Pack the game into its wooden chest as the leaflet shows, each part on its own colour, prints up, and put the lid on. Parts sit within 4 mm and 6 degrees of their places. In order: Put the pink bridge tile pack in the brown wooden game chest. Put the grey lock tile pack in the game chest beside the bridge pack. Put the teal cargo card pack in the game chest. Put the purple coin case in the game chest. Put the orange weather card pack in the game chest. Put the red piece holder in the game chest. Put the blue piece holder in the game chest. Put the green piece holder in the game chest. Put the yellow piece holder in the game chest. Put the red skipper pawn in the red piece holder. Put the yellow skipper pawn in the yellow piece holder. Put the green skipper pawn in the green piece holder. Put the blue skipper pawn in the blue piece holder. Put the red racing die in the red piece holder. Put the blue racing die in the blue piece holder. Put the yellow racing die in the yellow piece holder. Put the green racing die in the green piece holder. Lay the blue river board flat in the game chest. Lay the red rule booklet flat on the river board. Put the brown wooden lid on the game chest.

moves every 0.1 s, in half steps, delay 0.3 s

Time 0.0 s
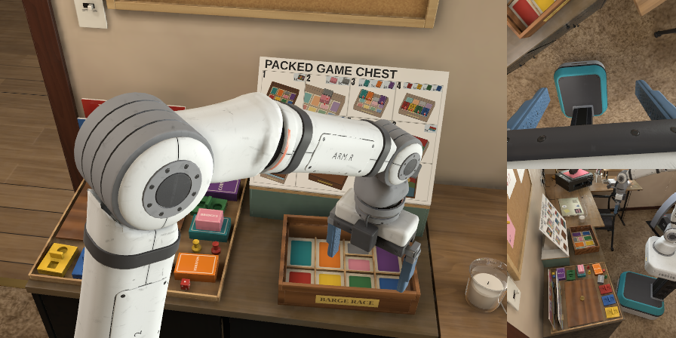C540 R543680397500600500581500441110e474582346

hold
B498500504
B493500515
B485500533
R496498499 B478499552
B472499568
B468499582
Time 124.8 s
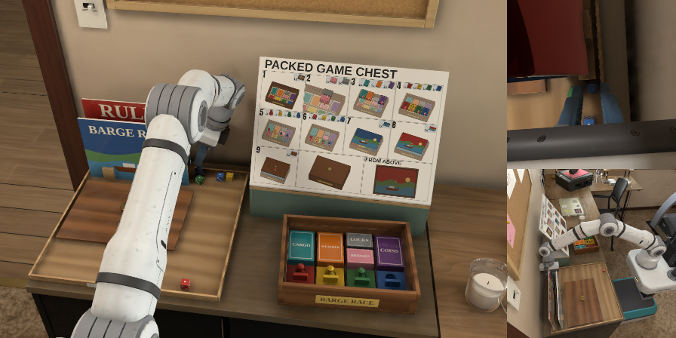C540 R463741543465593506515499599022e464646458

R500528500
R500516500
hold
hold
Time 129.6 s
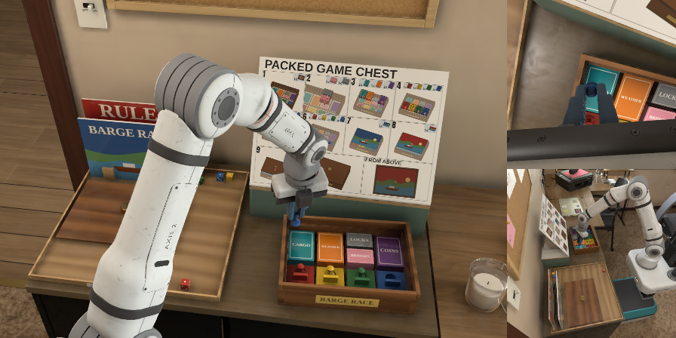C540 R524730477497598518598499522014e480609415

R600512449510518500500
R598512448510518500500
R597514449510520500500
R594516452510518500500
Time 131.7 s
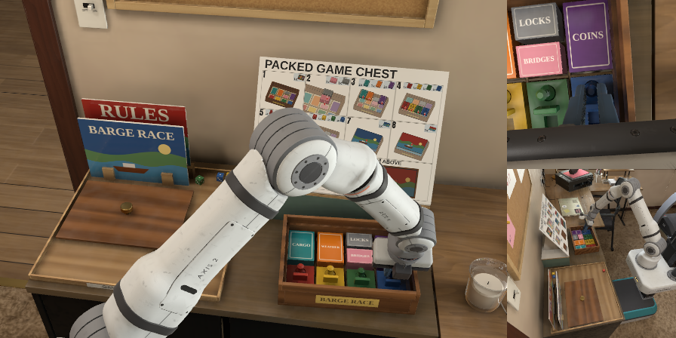C540 R573746451504593536599500489014e511624403

R500508500500500500510
R500506500500500500508
hold
hold
R500496497
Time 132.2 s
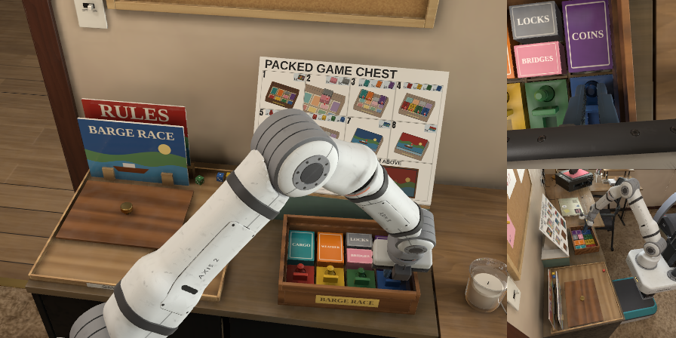C540 R573747451504593536599500489014e512625403

R494472488497500500500
R483450476494500501500
R449446467492502501500
R415460466486502502500
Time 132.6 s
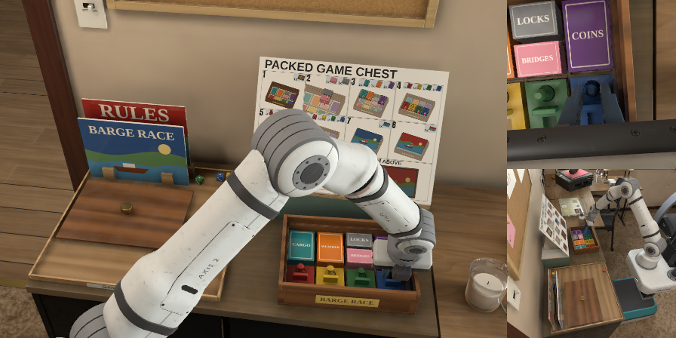C540 R573746450503593536599500489022e512625403

R394476469483502502500
R389488473483500502511
R387496472485500503500
R386496473485502503500
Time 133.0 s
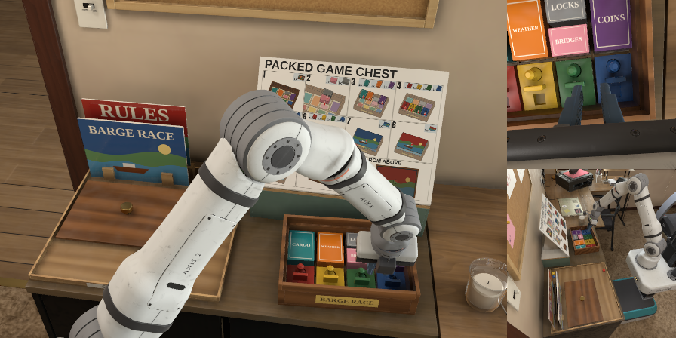C540 R560736444503596528599500488022e502615399

R385496477483502502500
R384498482483500502500
R386498489483500502500
R386498496483502505500
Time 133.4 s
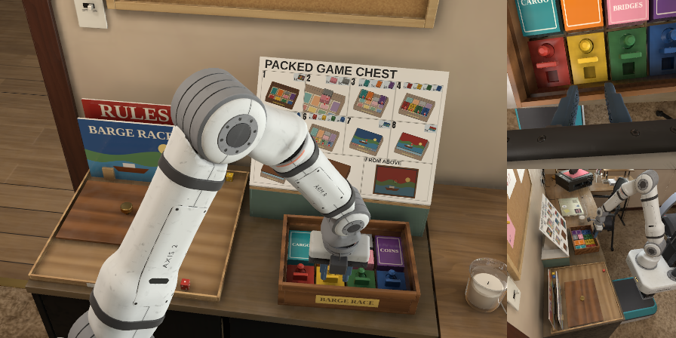C540 R536735439502598518599500487033e487606397

R385500506483502505500
R386502514485500503500
R387502523485500503500
R388502528485502503500
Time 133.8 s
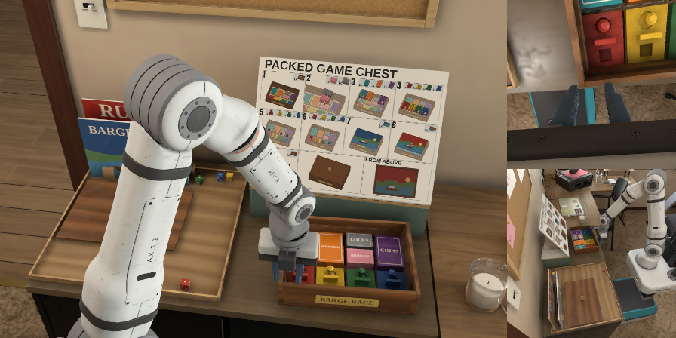C540 R512735438501600506599500486033e474600397

R390502532483502505500
R391504534483502505500
R391506534485500503500
R394508533485500503500
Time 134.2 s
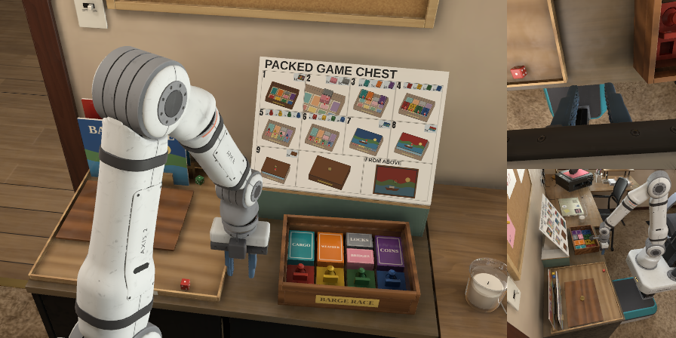C540 R489735443500600494599499485033e464599401

R413516526486502504500
R438524514491502505500
R468518508
R488508503499500502500
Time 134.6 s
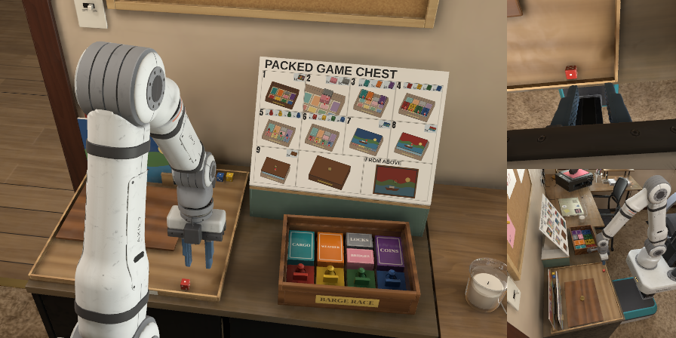C540 R467736450498598483599499485033e456601409

hold
hold
R501516498
R499532494502502501500
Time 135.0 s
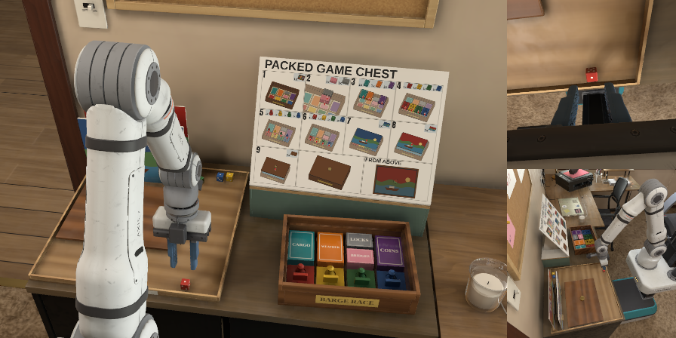C540 R461740451497598479599500484033e453603415

R499542492
R499542492501502498500
R499536494
R498526496
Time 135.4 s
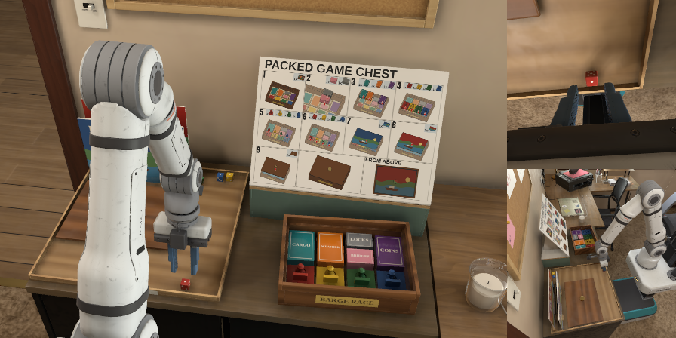C540 R461744450496598480599500483033e454604417

R500512497
R500504497
hold
R500500500500500500467
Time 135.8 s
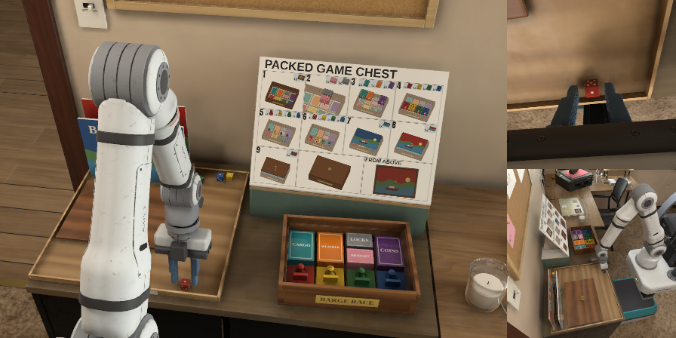C540 R461751449497598480598500483033e455608423

hold
hold
hold
hold
hold
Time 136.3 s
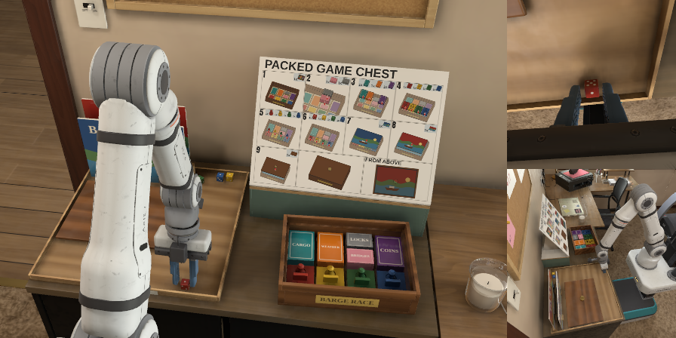C540 R461751449497598480598500483023e455608424

R500494500
R501474506
R503450510
R506422515
R512406517500498500500
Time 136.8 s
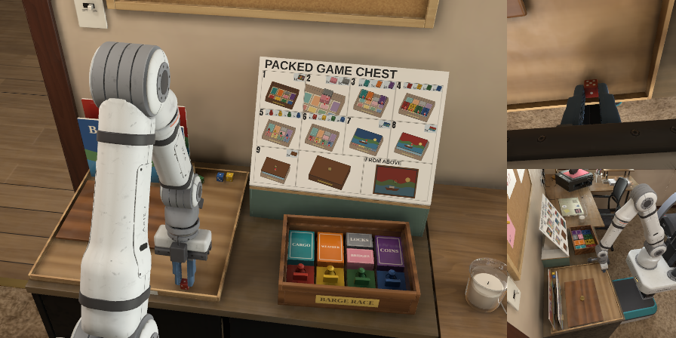C540 R461751449497598480598500483017e455608423

R533404516
R557418509499498502500
R584446500499496502500
R600476493498496499500
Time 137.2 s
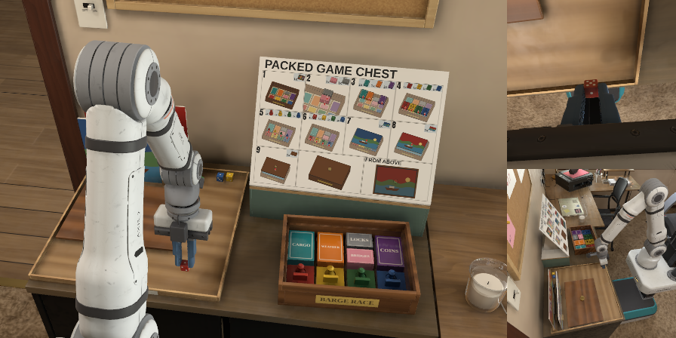C540 R462736452497598481599500483017e453602412

R608498489
R609510485498498499500
R611514483500496500500
R611514483
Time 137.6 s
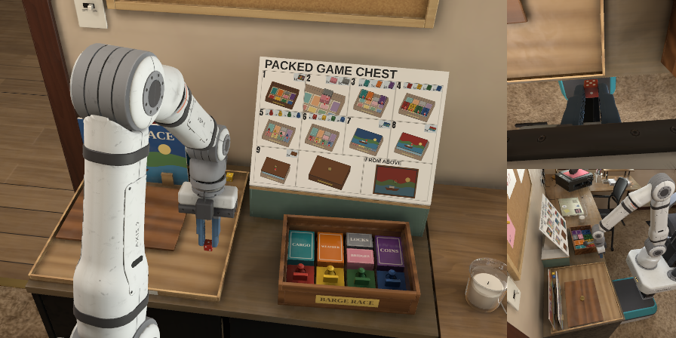C540 R478724452496598480599501485017e457599403

R611516483500496497500
R608522484
R594540485500496497500
R577556487
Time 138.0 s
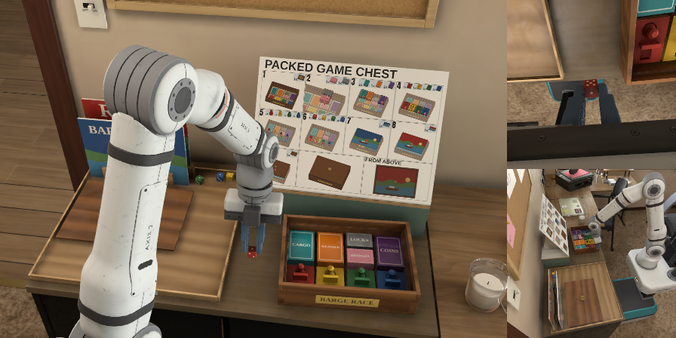C540 R500726449496598480599501487017e467601406

R547558492
R522548497
R506528499
R501512498500498500500
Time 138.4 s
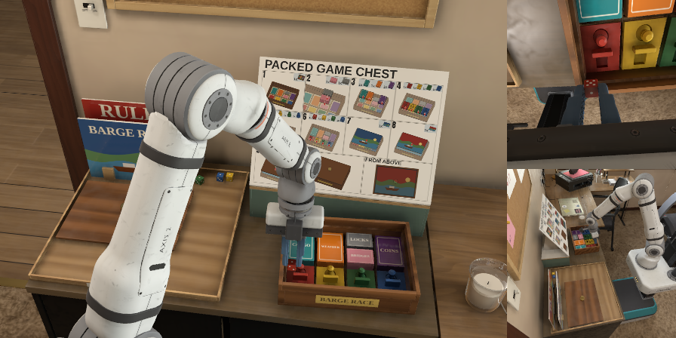C540 R520733445498598480599500489017e479607410

hold
R500500500
R500502500
R502514501
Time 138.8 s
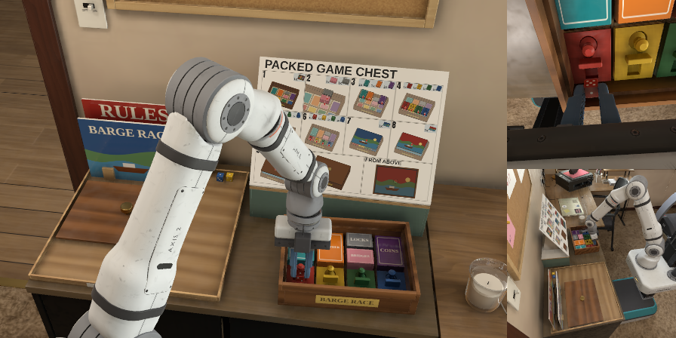C540 R523740445498598480599500490017e483610413

R502526501500502500500
R502530501
R500528500
R500522500
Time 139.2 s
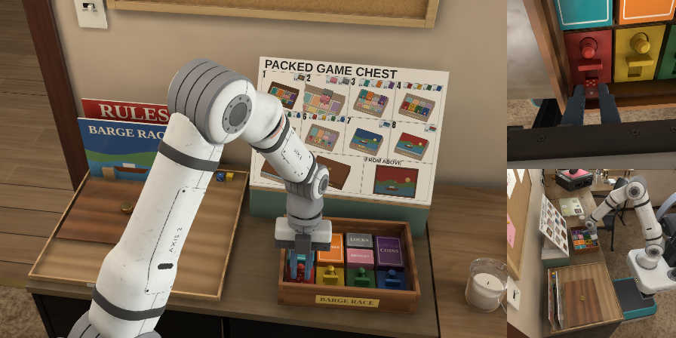C540 R523742445498598480600500490017e484611414

R500516500
R500508500
hold
R500500500
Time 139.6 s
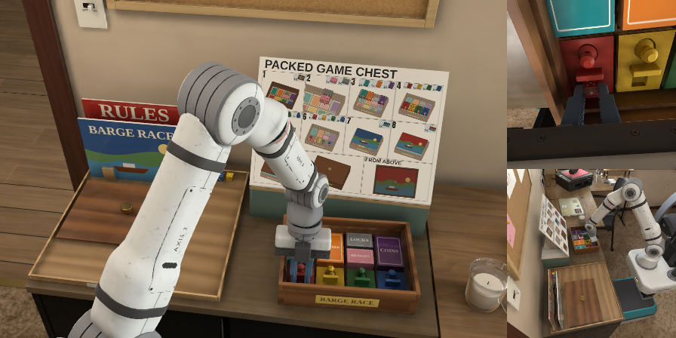C540 R523747445498598480599500489017e487614417

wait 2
R500504500
R500508500500500500510
R500506500500500500508
hold
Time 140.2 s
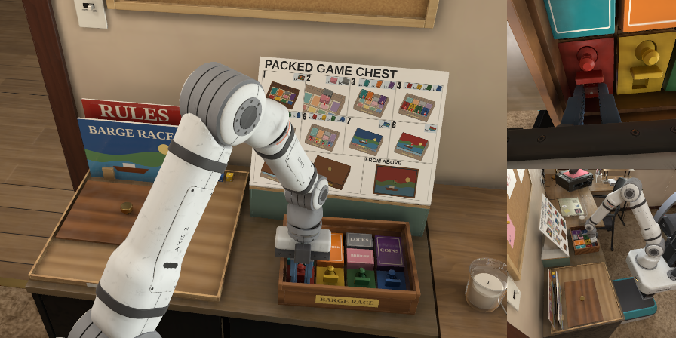C540 R523748445498598480599500489017e487614417

hold
R500496500
R501470506
R500442516500498500500
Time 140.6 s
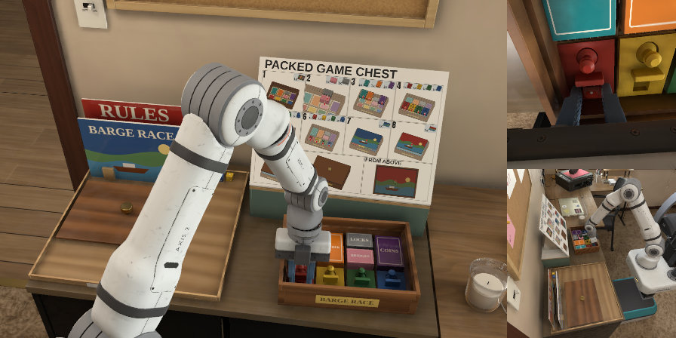C540 R523749445498598480599500489025e488615418

R496424537498488499500
R488422560497476498500
R476432581497468495500
R466446588498464496500
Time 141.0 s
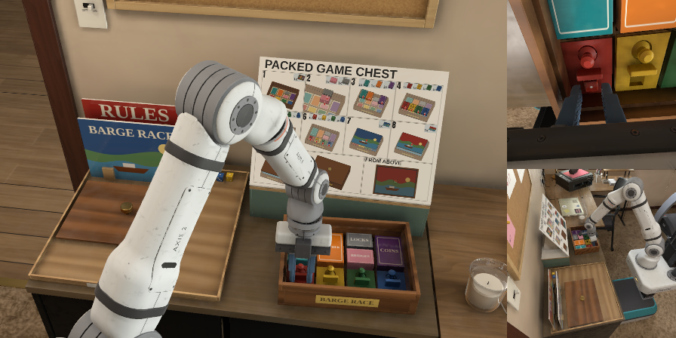C540 R523743446498598480599500490025e485612416

R455468592497462498500
R446488593498462499500
R435504591501464498500
R429508586501466498500
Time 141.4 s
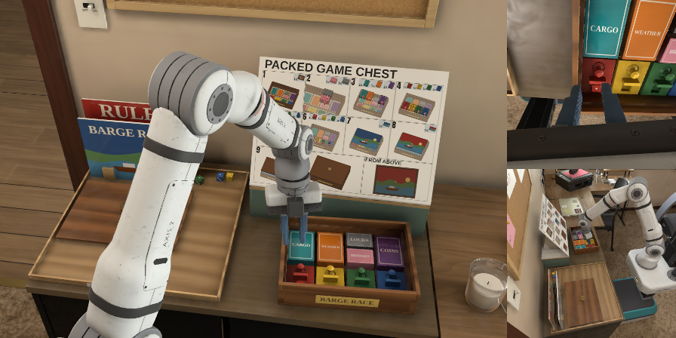C540 R519729462505597478599497511025e476609417

R424502580500470497500
R421494577499472494500
R419482573498474493500
R421476573496474492500
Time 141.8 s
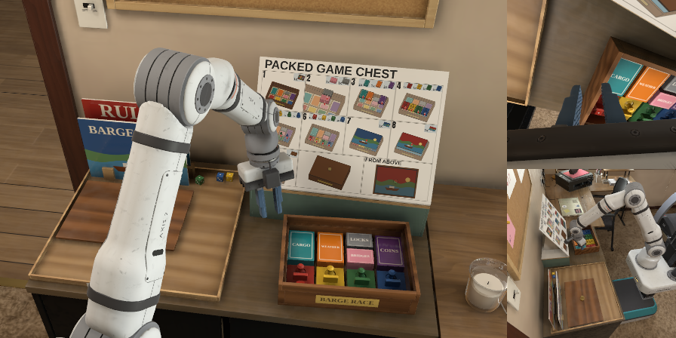C540 R506728481512597480593496537025e469613426

R432488582499472494500
R443506590501466498500
R458526592502464507500
R466538591504464511500
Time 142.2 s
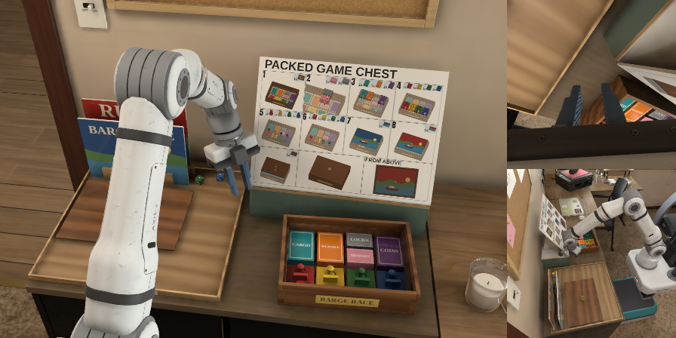C540 R490725497521596481584493554025e460616434

R473546586503464512500
R478548582503462512500
R482548578503462515500
R485544570505464517500
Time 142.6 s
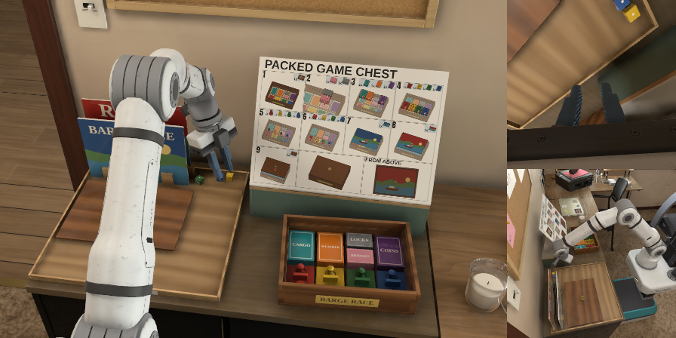C540 R480729517522597487568494573025e456625444

R490538558505468517500
R495528545503470515500
R500518528503474515500
R503508515504478514500
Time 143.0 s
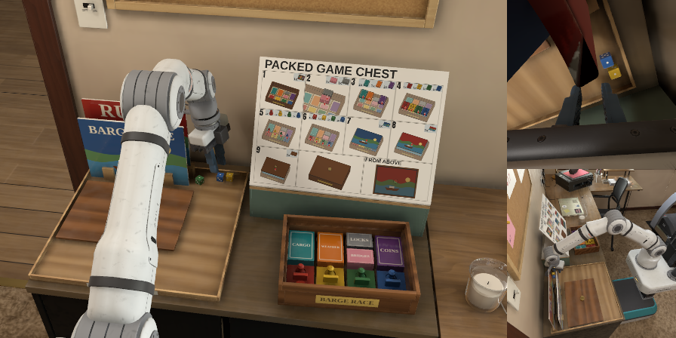C540 R476739533515599494546499589025e456638455

R507504501504482511500
R509502492504486511500
R507502491
hold
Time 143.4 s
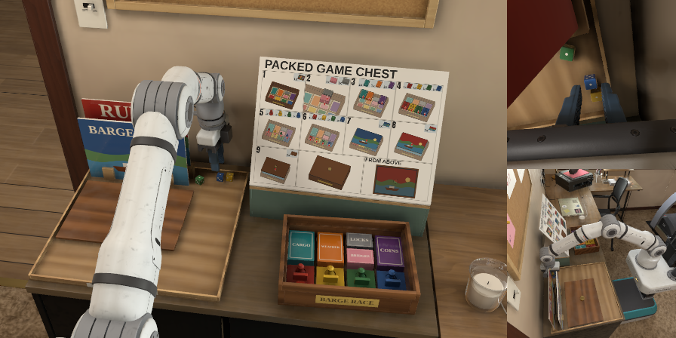C540 R476743540505600498528500596025e459644458

hold
hold
R500514500
R500530500501502498500
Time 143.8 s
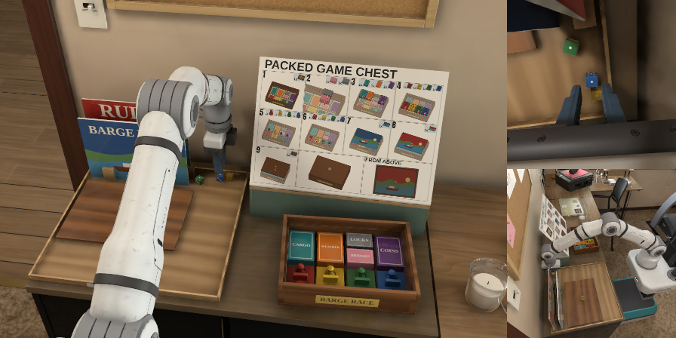C540 R477744538501600500522500598025e461643457

R500536500
R498528499
R498516499
hold
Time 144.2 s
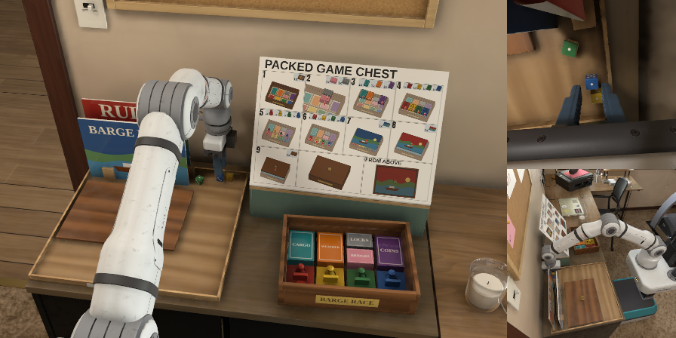C540 R477747539501600500522500597025e461644458

hold
R500498500500500500475
hold
hold
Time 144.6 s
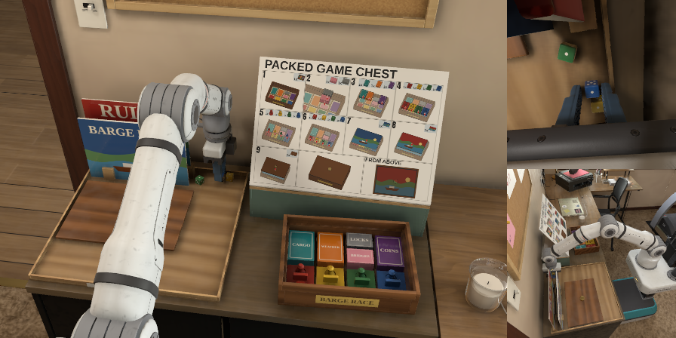C540 R477751538501600501523499597025e461646459

hold
R500498500
R499482502
R496468502497504500500
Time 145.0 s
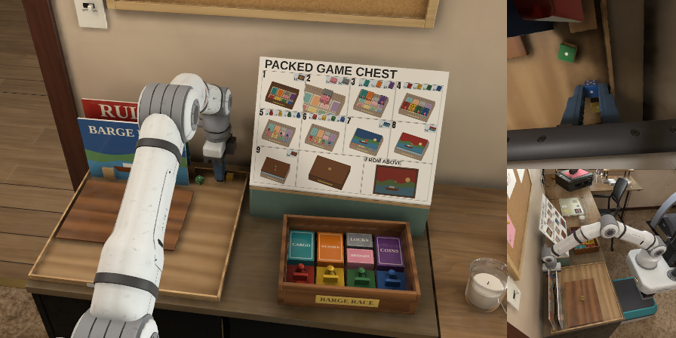C540 R477751539501600500523499597017e461646459

R490476503496510499500
R488498503495516496500
R489504501495518496500
R491496495498520496500
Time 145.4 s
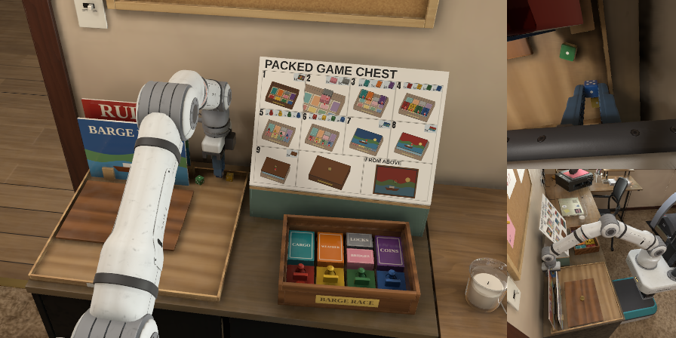C540 R476747539501600499525500597017e461645458

R493488489498520496500
R496482486499520494500
R500476484499522494500
R501470480501524496500
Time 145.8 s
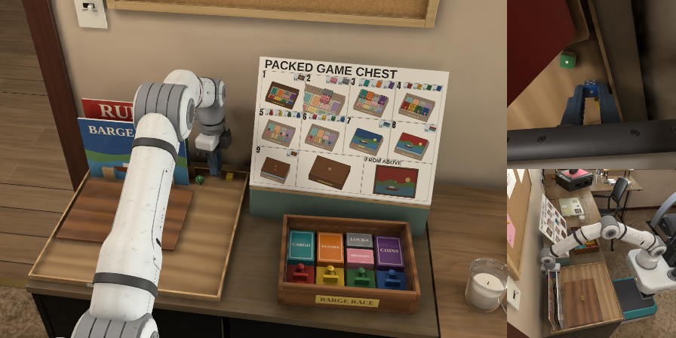C540 R474747539504600497538502593017e459646459

R502462471501530493500
R503454461499534492500
R506452448501536493500
R511458435502536494500
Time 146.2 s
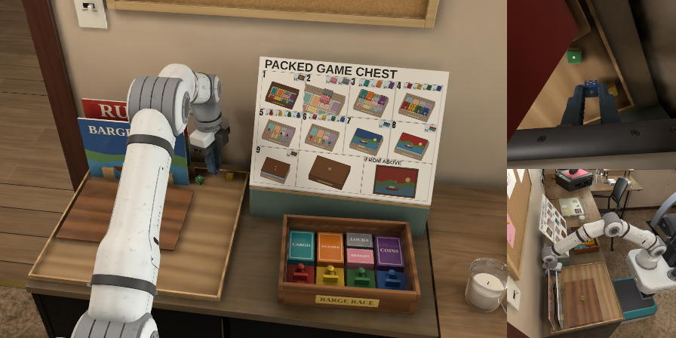C540 R474741535507600496553500585017e457641456

R520470417502532497500
R530484401503528500500
R544490400504526501500
R554490403504526501500
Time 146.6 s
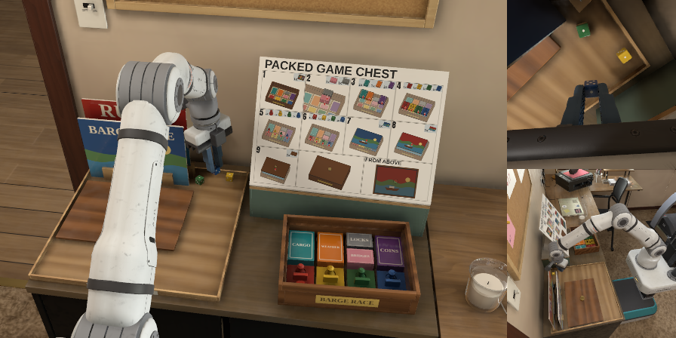C540 R475732523511599495573496568017e456629448

R565492411503524500500
R575494419501522498500
R583498428500522500500
R588502435500520503500
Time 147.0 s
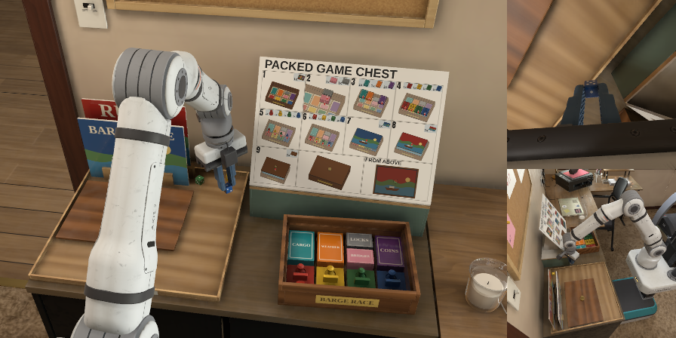C540 R485730502509600496585494553017e460616434

R593506438500520503500
R593508441502518501500
R595510442502518501500
R596510444502518501500
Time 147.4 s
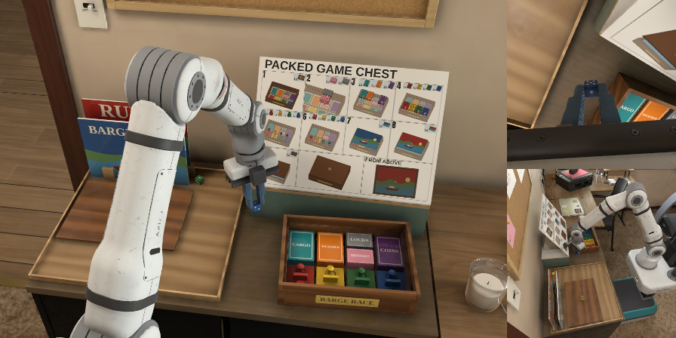C540 R502730487508600496592495539017e467611425

R596510444502518501500
R593510444503518502500
R593510441503520502500
R594510439502520501500
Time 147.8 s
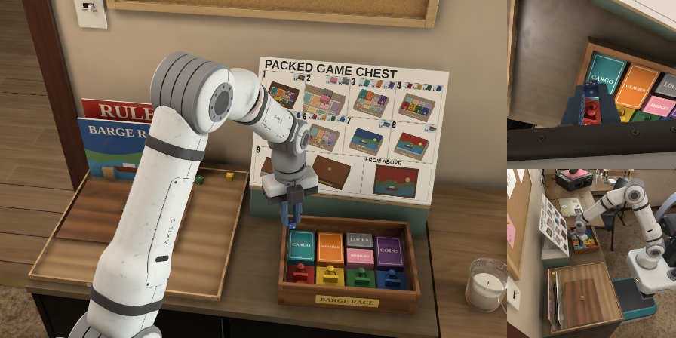C540 R522732474505600497596496527017e477611420

R591512440502520501500
R591512440502518501500
R593512438502520501500
R590512439502520501500
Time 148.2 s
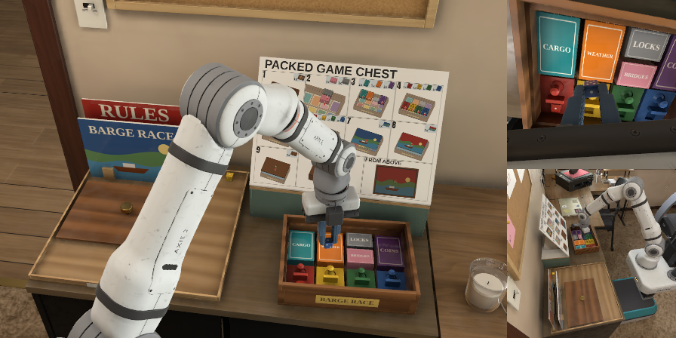C540 R541735462503600498599497513017e488613415

R586512440502518501500
R580514444502516501500
R563514456501514498500
R544514471501510498500
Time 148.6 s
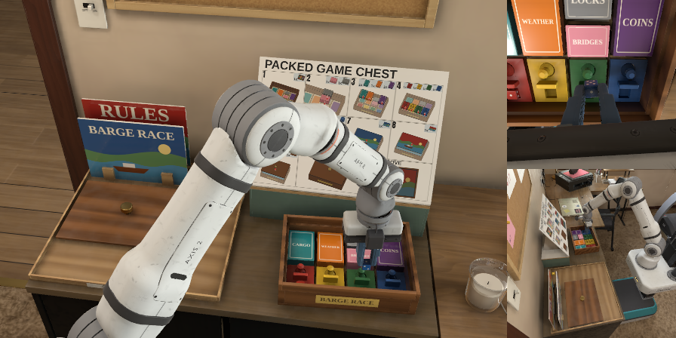C540 R560737449501600499600499498017e499617410

R521506486
R507502495500502500500
hold
hold
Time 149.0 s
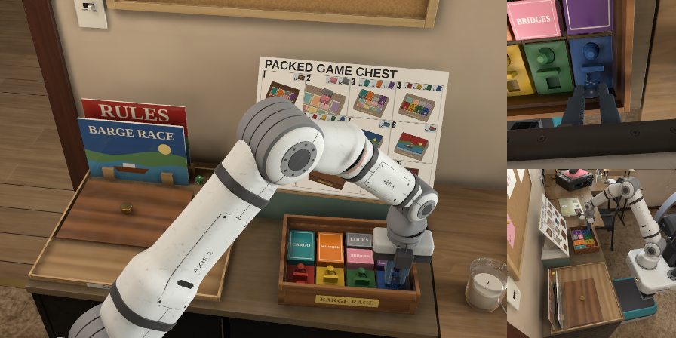C540 R572740440501600500599499489017e507622406

R499514502
R498528503500498500500
R499532502
R500526500
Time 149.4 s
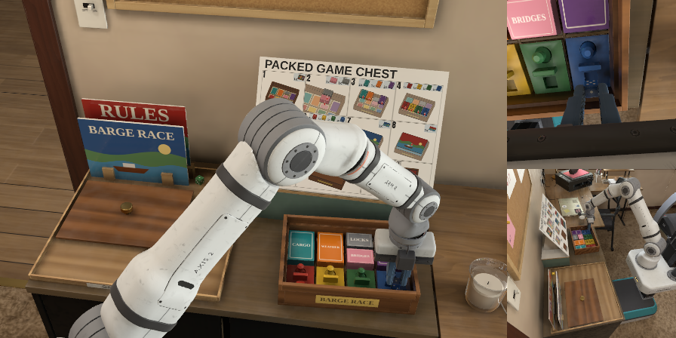C540 R572740440501600500599499489017e508622406

R500520500
R500516500
R499510502
hold
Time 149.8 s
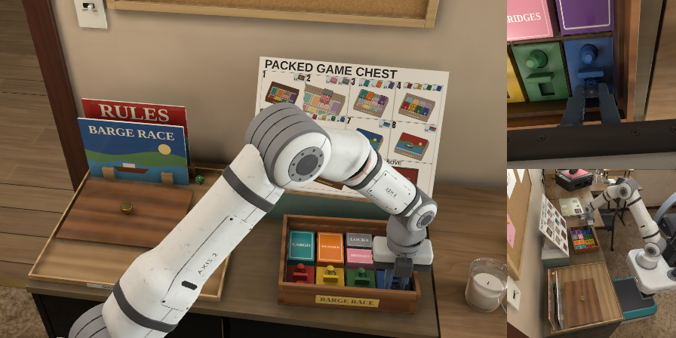C540 R572746440501600500599499490017e510625407

hold
hold
R500504500
R500508500500500500510
R500506500500500500508
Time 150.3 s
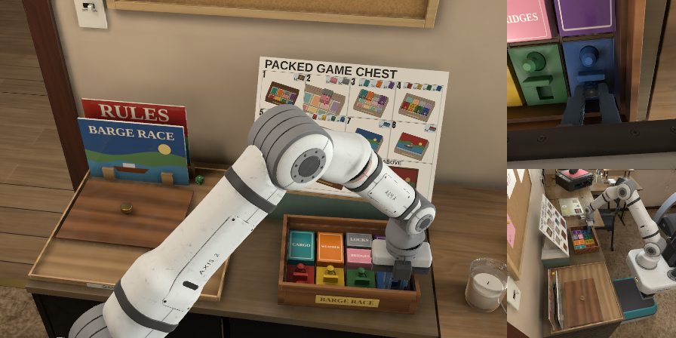C540 R572748440501600500599499490017e511626408

hold
hold
R501494498
R500470500
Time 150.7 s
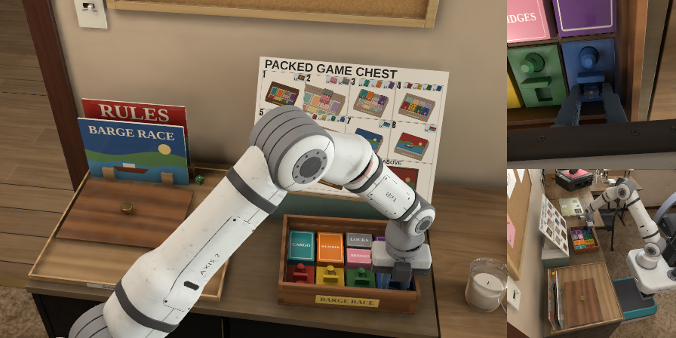C540 R572749440501600500599499490026e511627408

R493446502
R464444520
R434460542
R414476554498502499500
